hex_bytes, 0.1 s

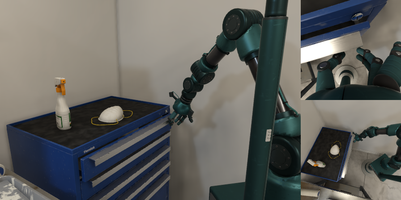R 127 419 1168, -30 89 35, 75 0 66, 30, tips 0 -25 144, 35 103 129, 12 23 147, -12 23 147, -35 100 132. Camera 474, 0 25 97, 100 1 0

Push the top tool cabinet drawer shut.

81B7F380D800800800BED800800800800800800800800800800800800800800800
